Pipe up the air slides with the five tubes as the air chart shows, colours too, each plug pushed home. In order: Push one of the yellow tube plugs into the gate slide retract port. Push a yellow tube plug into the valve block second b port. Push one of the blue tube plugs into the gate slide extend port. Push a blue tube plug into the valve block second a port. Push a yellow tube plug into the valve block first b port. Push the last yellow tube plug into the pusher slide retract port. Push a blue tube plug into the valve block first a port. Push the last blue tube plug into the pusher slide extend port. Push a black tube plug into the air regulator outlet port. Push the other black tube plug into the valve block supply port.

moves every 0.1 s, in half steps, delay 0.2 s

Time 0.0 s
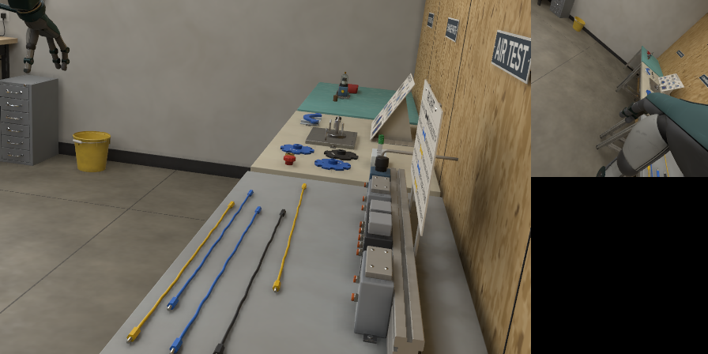C517 R367558640499600500537500593096t515488623i521606624m504606625e330479533

hold
Rm500498500
Ri498500500m500481499
Ri496500500m500456485
Ri495500500m501445462
Rm502459456
Ri498500500m502482469
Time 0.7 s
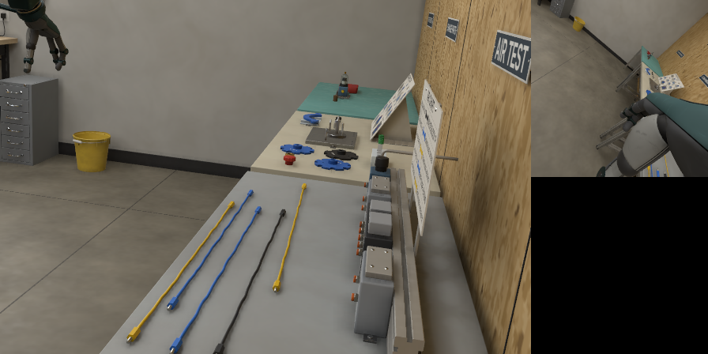C517 R367558640499600500537500593086t515488623i518605624m504573618e330479533

hold
Rm500498493
Rt500501500i499499500m500500495
R511504506500504500500t500511501i499489501
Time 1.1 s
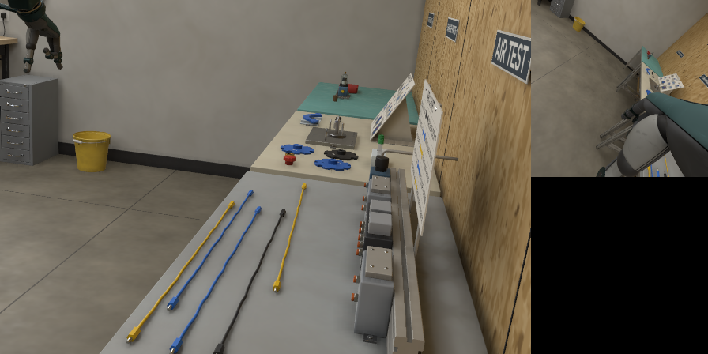C517 R367558640499600500537500593071t515488623i516605624m506544579e330479533

R528510517501510503500t500514501
R553520517503518503500t500514499i500486496
R574528505507528504500t500511493i500487489
R583532483509534505500t500513485i501486483
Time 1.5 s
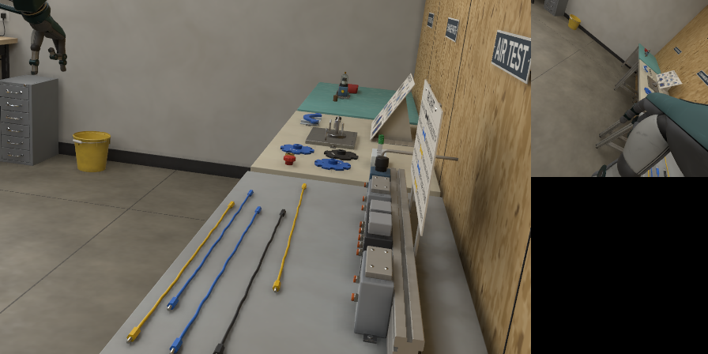C517 R371559643498600501542500591055t515499624i515594625m506544574e331479536

R582536461508536507500t500511485i501489487
R580536448507538504500t501511489i502490493
R579534439507538504500t501510495i501490499
R576532434507538504500t501508498i501495500
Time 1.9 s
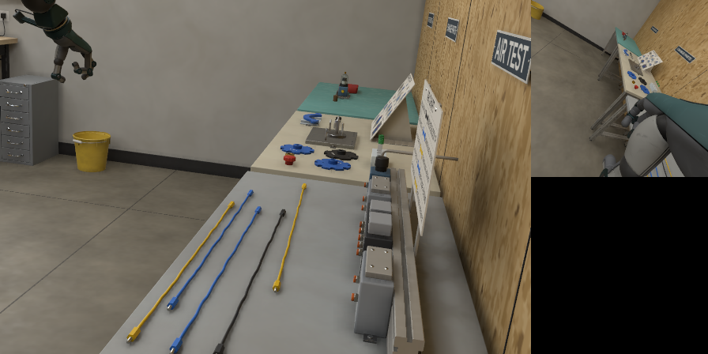C517 R387566639494600507563498578030t516515610i516577608m506544574e332478542

R573532431508538502500t500503499i500495500
R572534429508538502500
R572534427508538502500i500498500
R570532426508538501500t501503500
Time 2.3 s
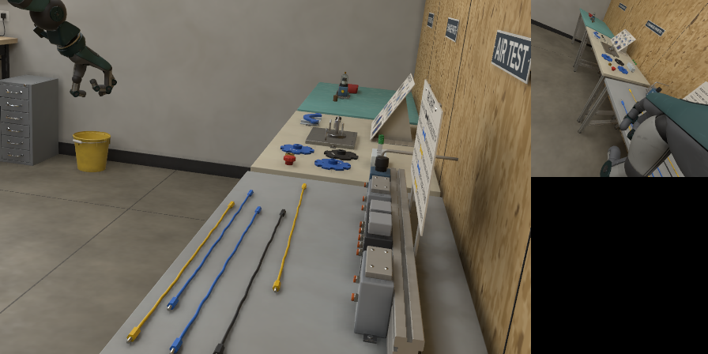C517 R402573626494599515582497557018t516523606i517568608m506544574e331478544

R569532424508538501500
R568532421508538501500t500499500i500499500
R568534419508538501500t500502499i501496498m500500499
R566534419508538501500t500501500i500499500m500499500
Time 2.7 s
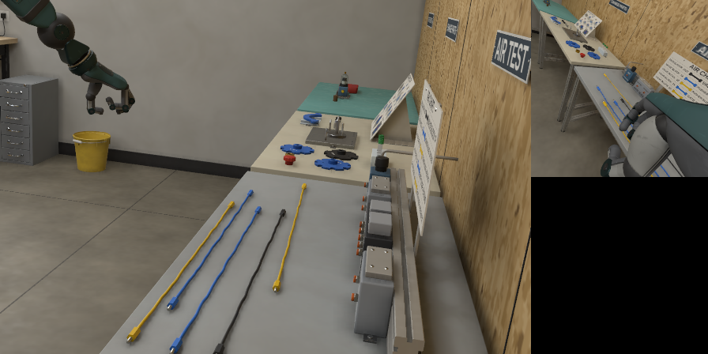C517 R416580612497597523595496532015t517525606i517567608m506544574e333478547

R565534416508538501500t500503499i500497499m500500499
R562534413508538501500t500501501i499502501m500500501
R561536408509538499500i500502500
R557536407509538499500
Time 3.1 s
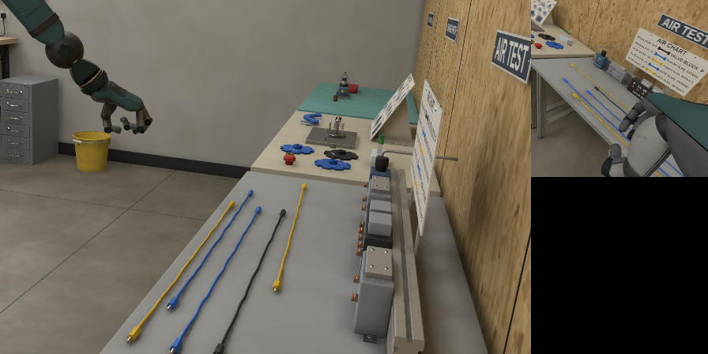C517 R430587597503595530600496504012t517527606i518565607m506543574e340478551

R556536405509538499500
R554538404509538497500
R550540403509538497500
R545540399509536497500
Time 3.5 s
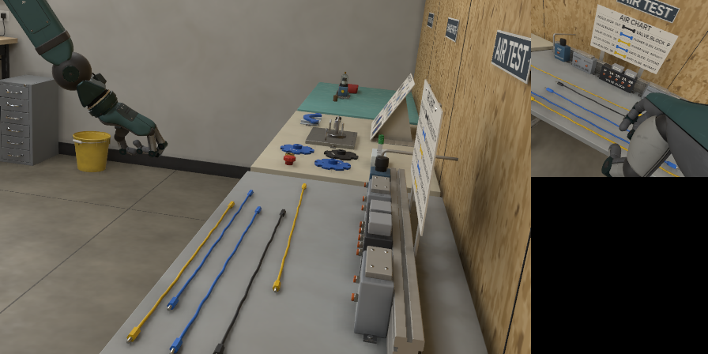C517 R442595579512593535597496477013t517527607i517567607m506544575e352479553

R542542398510536495500
R533544397512538495500
R527544397512538495500
R518544401513536494500
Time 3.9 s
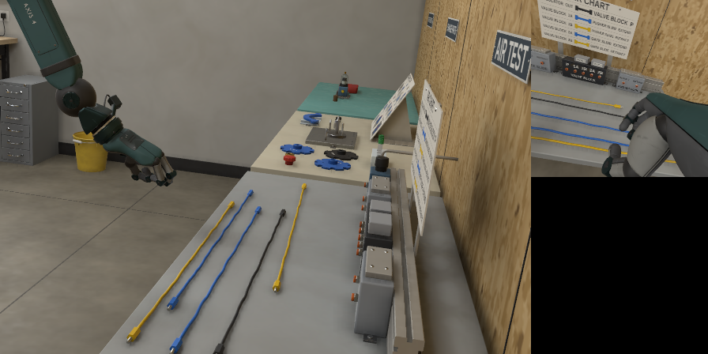C517 R452604560524589538587498452013t517527607i517567607m506544575e365483550

R507548401513536492500
R501544412511532493500
R500536429508526494500
R500522454506516496500
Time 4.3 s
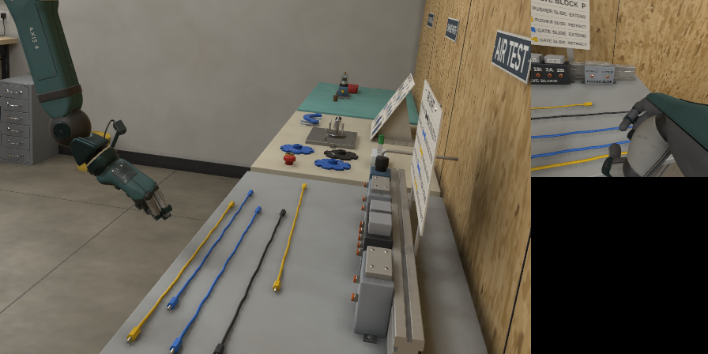C517 R455613540538584539572500430013t517527607i517567607m506544575e378489544

R499510479
R498502493500502500500
hold
hold
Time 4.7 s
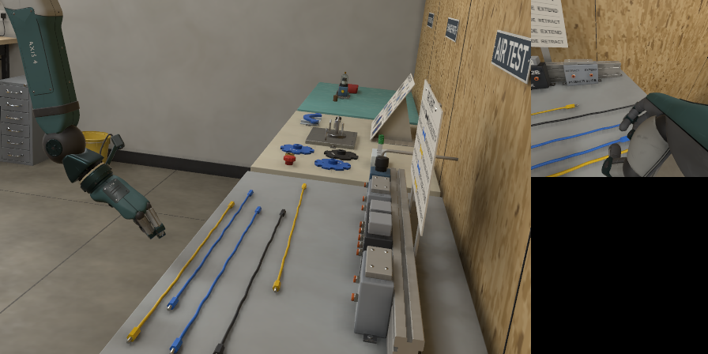C517 R456617533543582538565501424013t517527607i517567607m506544575e383493539

R501500498
hold
R501500498
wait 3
R500502500
hold
Re511496497
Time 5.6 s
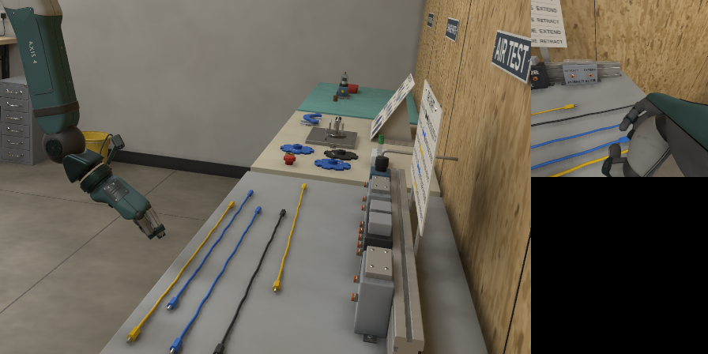C517 R456617532543582538565501424013t517527607i517567607m506544575e383493539

Re518494495
Re523494495
Re525494495
Re527494494
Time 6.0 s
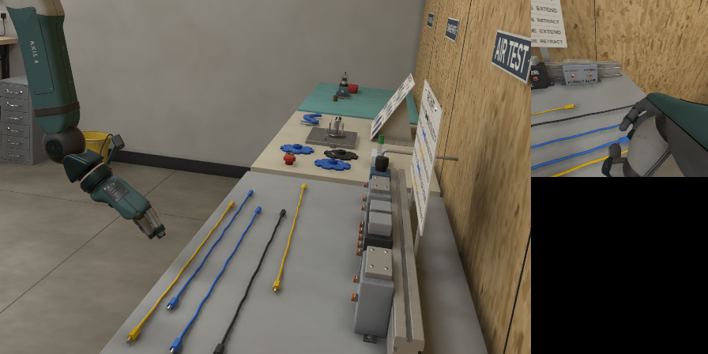C517 R456617533543582538565501424013t517527607i517567607m506544575e385492539

Re532494493
Re534494492
Re534494492
Re534494492
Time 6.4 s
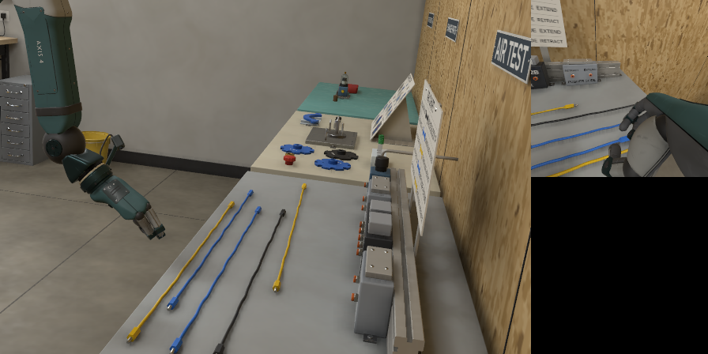C517 R456617533543582538565501424013t517527607i517567607m506544575e391491537

Re534496492
Re534496492
Re532496493
Re530498493
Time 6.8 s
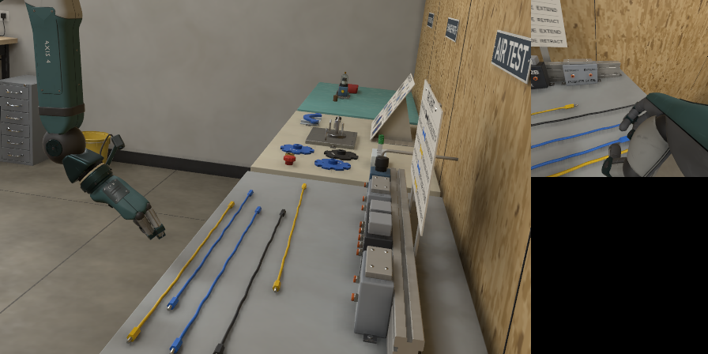C517 R456617533543582538565501424013t517527607i517567607m506544575e398489536

Re527498494
Re525498493
Re525498495
Re521498494
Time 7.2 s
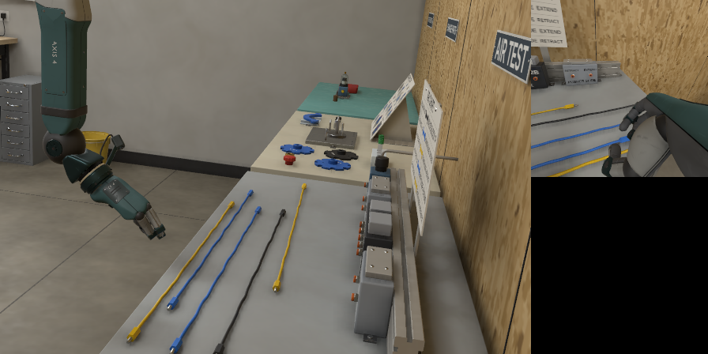C517 R456617533543582538565501424013t517527607i517567607m506544575e405488534

Re516500495
Re514498496
Re511498497
hold
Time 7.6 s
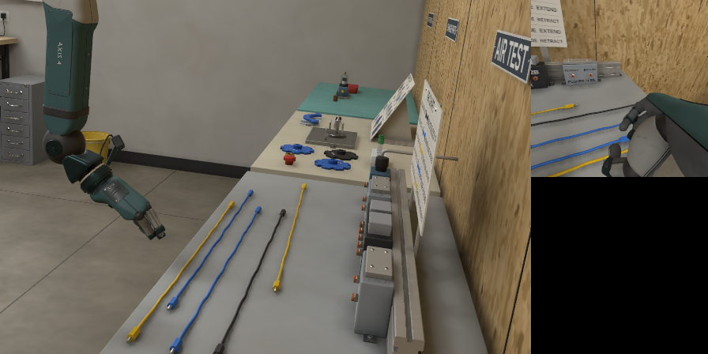C517 R456617533543582538565501424013t517527607i517567607m506544575e409488533

R501498498e504498499
hold
R500498500
hold
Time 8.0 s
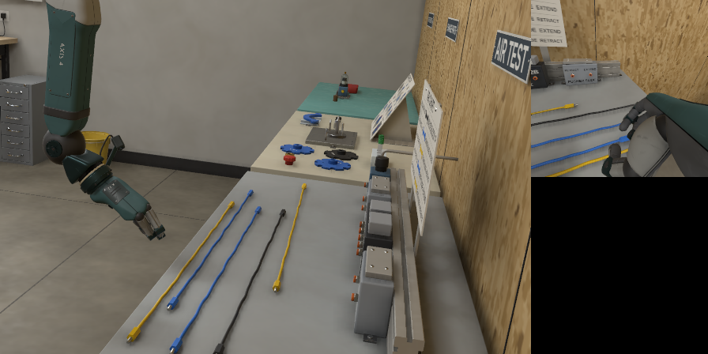C517 R456617532543582538565501424013t517527607i517567607m506544575e411488533

hold
hold
B501500503
B503500510
B505500520
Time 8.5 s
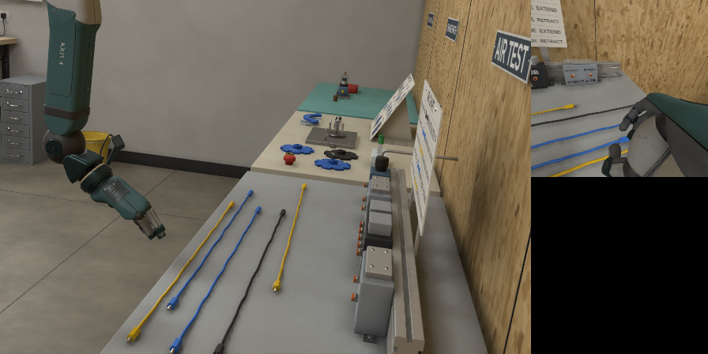C517 R456617532543582538565501424013t517527607i517567607m506544575e411488533

B507500529
R499500502 B510500537
B512500545
B514501552
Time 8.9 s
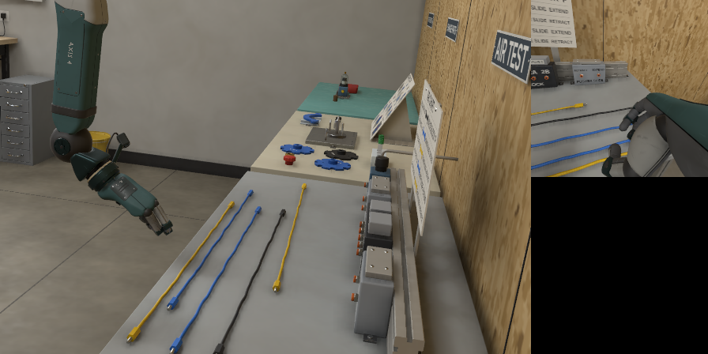C517 R459617540541582540568501427013t517527607i517567607m506544575e414488538

B516501559
B518501563
R501500503 B519501569
B520501574
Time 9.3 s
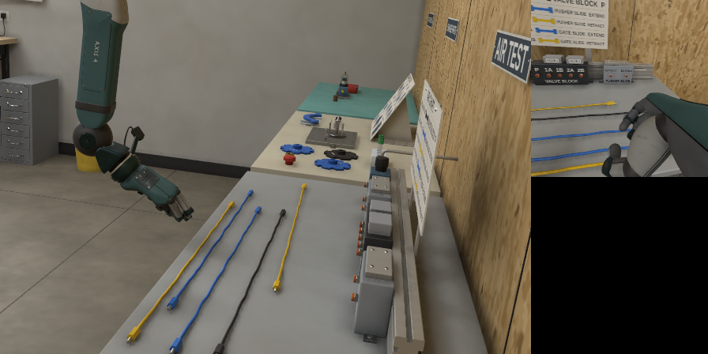C517 R464617561535582546579501438013t517527607i517567607m506544575e421488553

B521502578
B522502581
B522502581
B522502580
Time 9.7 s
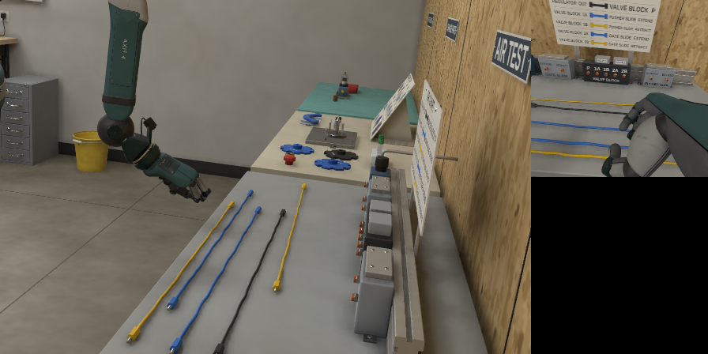C517 R467617594523582553590501457013t517527607i517567607m506544575e426488575

B522502581
B522502580
B522502578
B521502574
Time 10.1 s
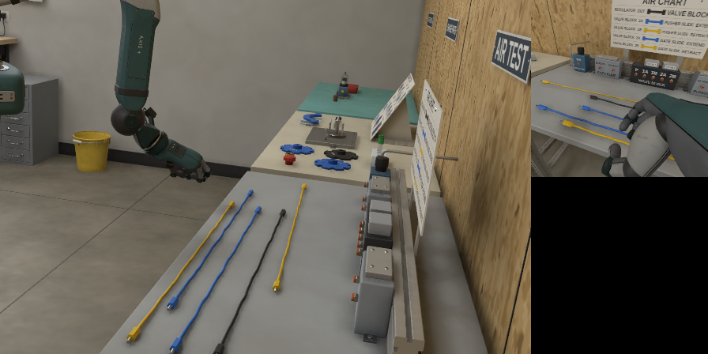C517 R461617629510582557598501481013t517527607i517567607m506544575e426488601

B519501571
B518501566
B517501561
B515501555
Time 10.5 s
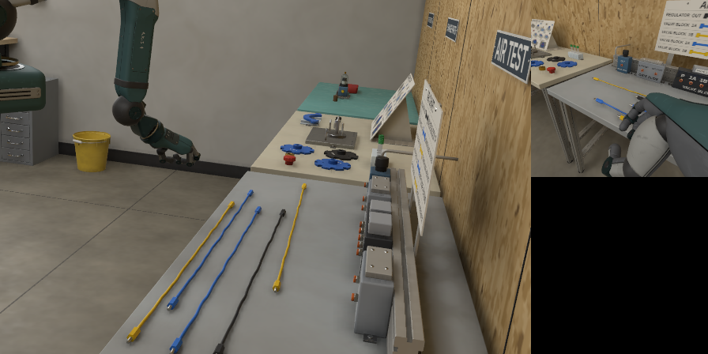C517 R449617660497582557600501504013t517527607i517567607m506544575e421488625

B512501548
R499498497 B510501540
B509501531
R503500499 B507501523
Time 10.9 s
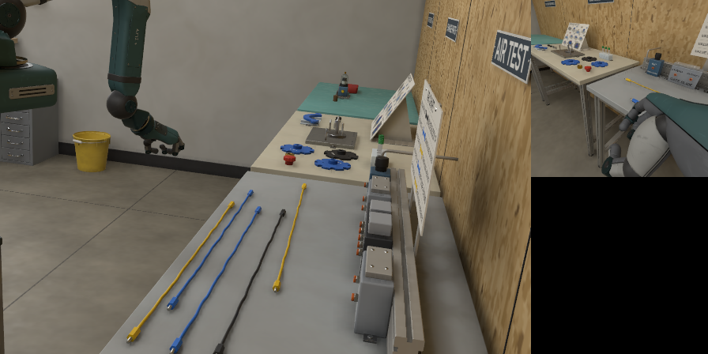C517 R435617680487582556598501520013t517527607i517567607m506544575e413488641

B504501514
hold
B506500494
B517500480
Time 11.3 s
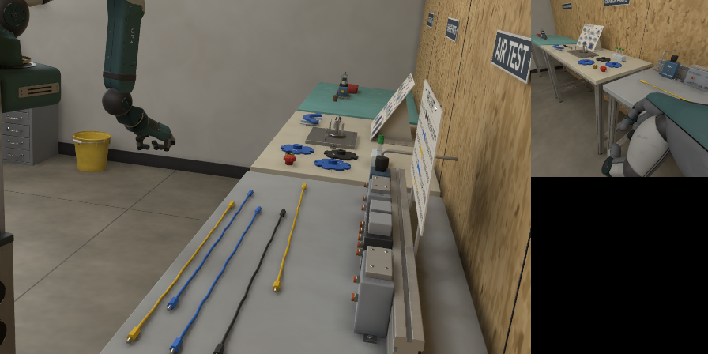C517 R428618688483582555596501527013t517527607i517567607m506544575e409488648

R503502503 B529500463
B540499448
R504502501 B549497436
R503500499 B555496428
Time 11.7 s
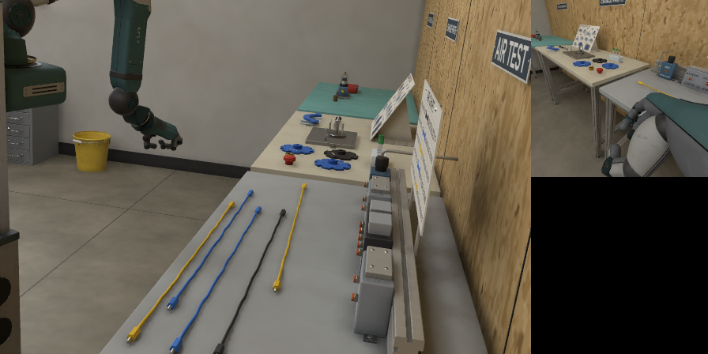C517 R436617690486582556597501523013t517527607i517567607m506544575e416488651

B559496425
B561496425
R503500499 B559496426
B555496430
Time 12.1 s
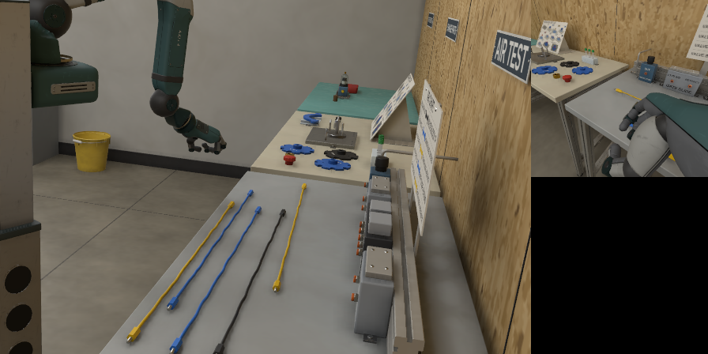C517 R470617692497582557600501503013t517527607i517567607m506544575e442488658

B549496439
B540497452
R498498499 B528498467
R496498499 B516499481
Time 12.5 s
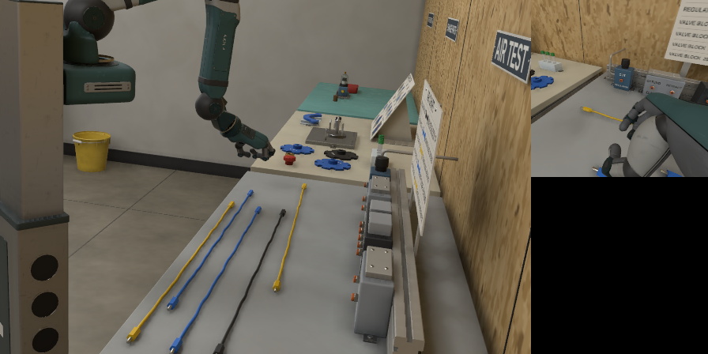C517 R505617687509582556598501482013t517527607i517567607m506544575e469488659

R494498498
R496498501
hold
hold
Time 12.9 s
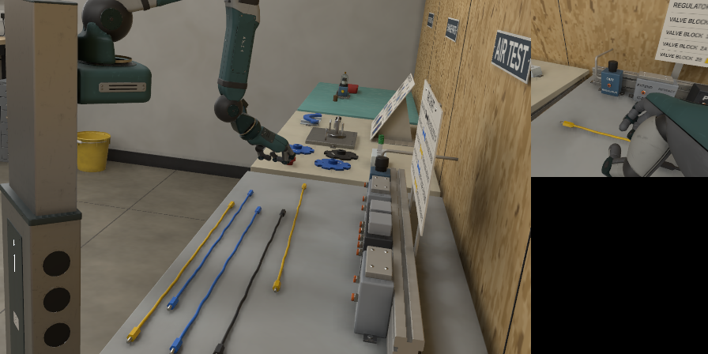C517 R516617684513582556597501475013t517527607i517567607m506544575e479488658

hold
hold
hold
R487510500
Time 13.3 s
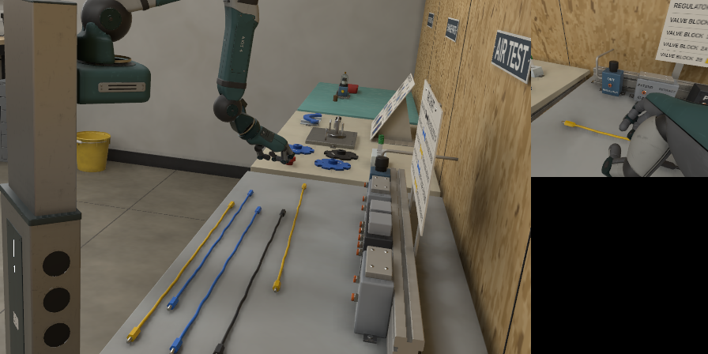C517 R515617685513582556597501476013t517527607i517567607m506544575e479488659

R474522502500498500500
R461534504500496500500
R448542506500494500500
R433554506503492499500
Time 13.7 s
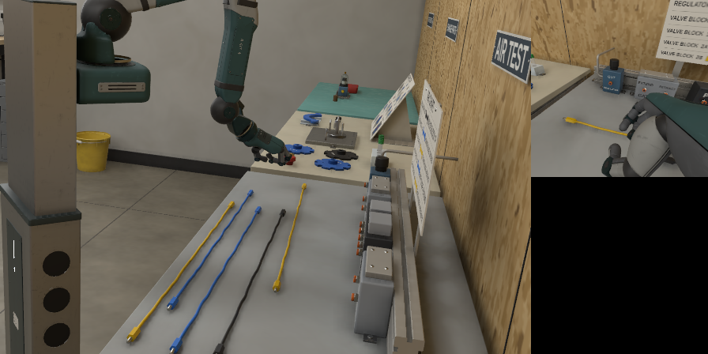C517 R512620685512582556597502477013t517527607i517567607m506544575e479490660

R427560506503490499500
R435554506500492500500
R450540505500492500500
R472522503
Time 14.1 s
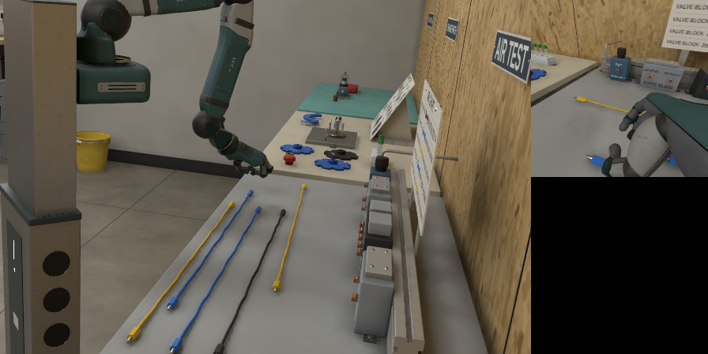C517 R499631686510581557598501482013t517527607i517567607m506544575e481503666

hold
hold
R500500500
hold
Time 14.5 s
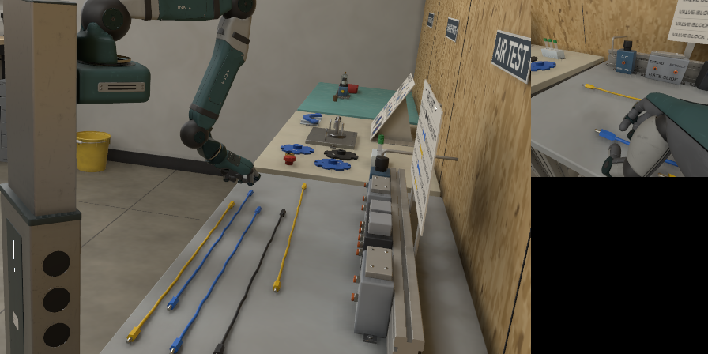C517 R492636686507581558599501486013t517527607i517567607m506544575e481510670

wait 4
R516510516t501502499i500499500
R533524528500498500500t501506498i501495499m500500498
R535540528t500503499i500498500m500500499
R529548522t500506498i500495498m500500498
R517542512t500499500i500499500m500500501
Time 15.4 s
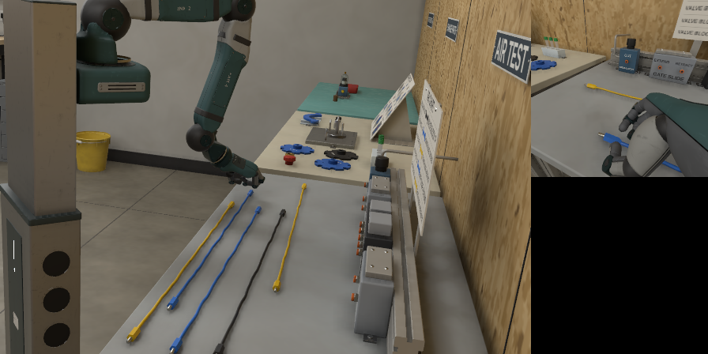C517 R497640690507581558599501487009t518530606i518565607m506544574e481512670

R506526502t500497501i500501501
R501512498
Rt500498501
R500504500
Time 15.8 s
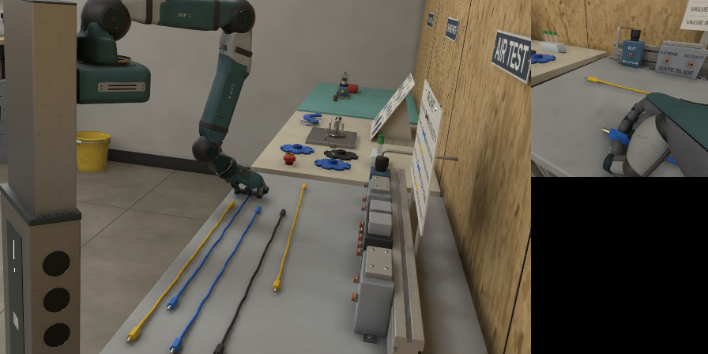C517 R500647692507581558599501487008t518530606i518564607m506543573e481519671

R500504500499500502500m500500502
hold
Ri499502501
Rm500501502
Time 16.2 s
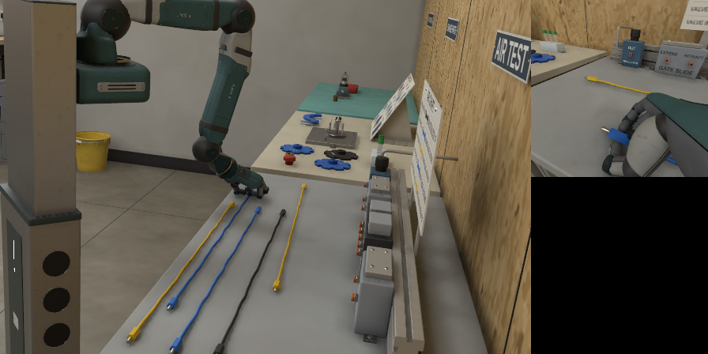C517 R500647692506581558599501487009t518529606i518564607m506543573e481519671

Rt500505500i500496501
Rm500501501
hold
Ri501495500
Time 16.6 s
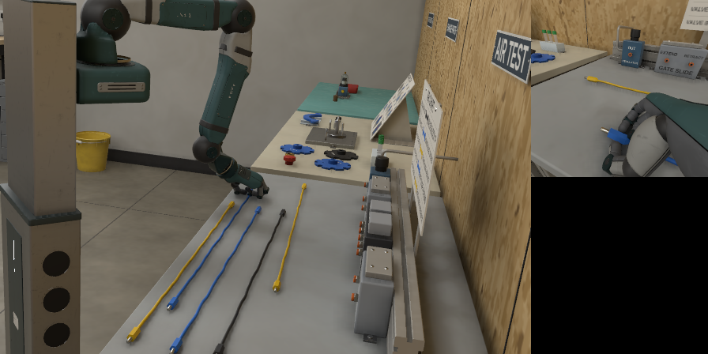C517 R500647692507581558599501487007t518531607i518563608m507543574e481519671

Rt500498500i500499500
Rt500507496i501492496m500500499
Rt502517490i503484490m500500497
Rt503523486i505479486m500500497
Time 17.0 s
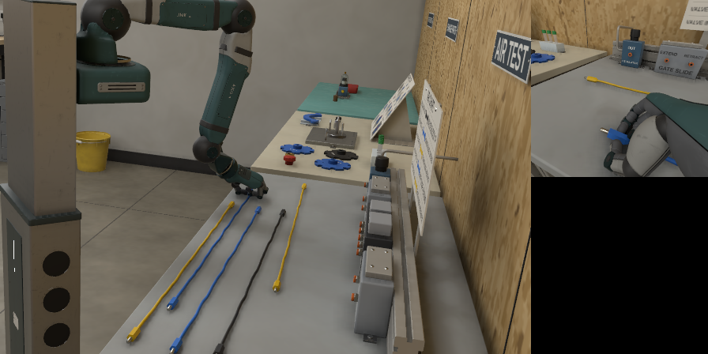C517 R500647692507581558599501487004t518532606i518560608m507544574e481519671

Rm500500497
Ri504481488m500500497
Rm500500497
Rm500500497
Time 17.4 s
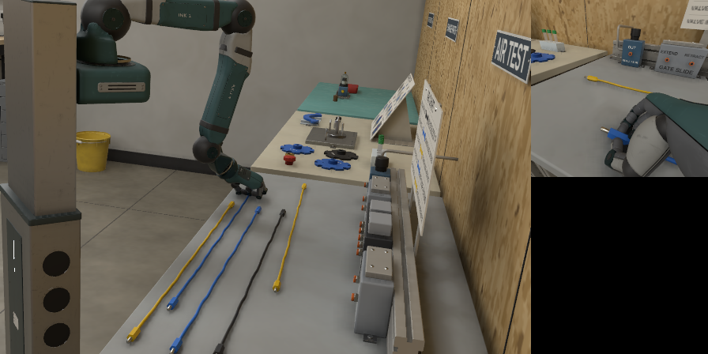C517 R500647692506581558599502487001t518535605i519557606m507544570e481519671

Rt502521487m500500497
Ri504480487m499496496
hold
hold
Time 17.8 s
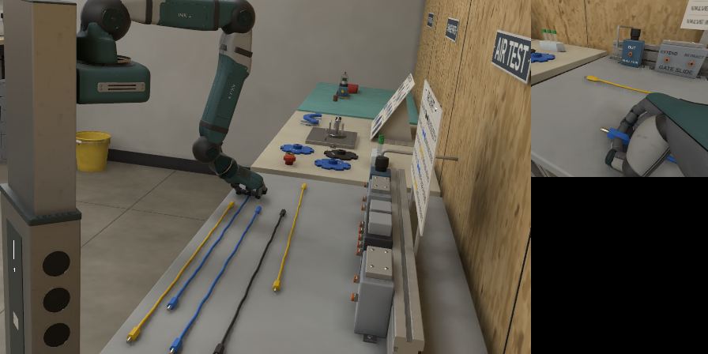C517 R500647692506581558599502487000t518535606i519557606m507544566e481519671

hold
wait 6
R501496504500498500500
R501488511
R504482527500494500500
